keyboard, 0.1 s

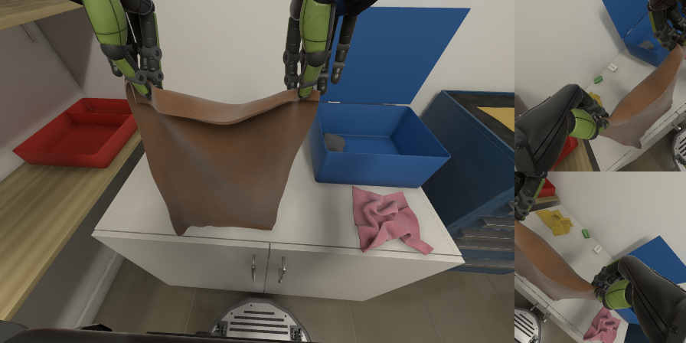R 60 119 246, 1 100 -5, -13 5 99, 0, tips 15 46 122, 26 55 125, 4 57 125, -12 51 122, -28 52 110. L -143 115 254, -2 100 -4, -26 -5 -96, 0, tips 16 -39 124, 22 -53 126, 2 -52 126, -13 -47 121, -28 -49 109. Base. Head 3 49. Camera 574, 0 75 66, 100 0 0

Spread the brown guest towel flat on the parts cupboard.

R> d1 f6 L> f6 k1
